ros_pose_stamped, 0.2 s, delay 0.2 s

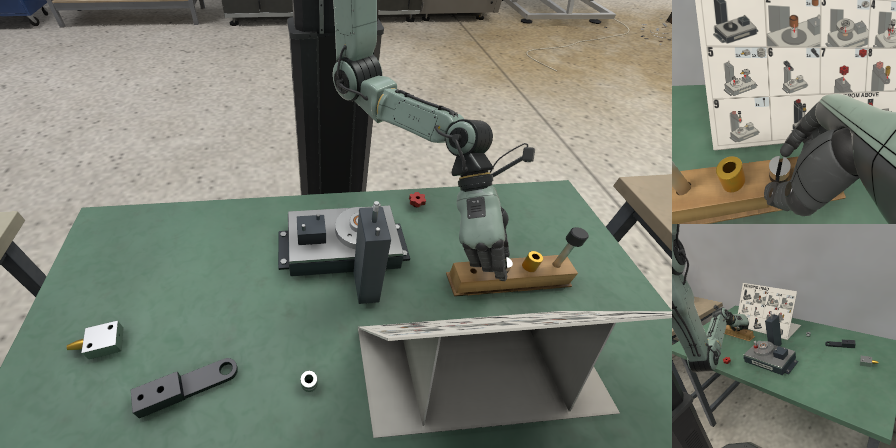R 591 240 66, 26 45 -86, 87 -50 0, 24, tips 19 26 149, 20 86 150, 8 52 90, -13 49 80. Base. Camera 993 -177 677, -67 12 -73, 15 99 2
pose: {position: {x: 0.5905, y: 0.2397, z: 0.0658}, orientation: {x: -0.835, y: -0.481, z: -0.232, w: 0.134}}
gripper: {position: 0.0238}
thumb: {thumb_x: 0.0192, thumb_y: 0.0264, thumb_z: 0.1486}
index: {index_x: 0.0199, index_y: 0.0862, index_z: 0.1497}
middle: {middle_x: 0.0083, middle_y: 0.0523, middle_z: 0.0897}
ring: {ring_x: -0.0134, ring_y: 0.0488, ring_z: 0.0797}
base: {forward: 0.0000, left: 0.0000, turn_left: 0.000}

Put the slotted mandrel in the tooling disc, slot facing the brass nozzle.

pose: {position: {x: 0.5905, y: 0.2396, z: 0.0660}, orientation: {x: -0.835, y: -0.481, z: -0.232, w: 0.134}}
gripper: {position: 0.0076}
thumb: {thumb_x: 0.0193, thumb_y: 0.0392, thumb_z: 0.1486}
index: {index_x: 0.0206, index_y: 0.0752, index_z: 0.1498}
middle: {middle_x: 0.0082, middle_y: 0.0524, middle_z: 0.0891}
ring: {ring_x: -0.0134, ring_y: 0.0488, ring_z: 0.0798}
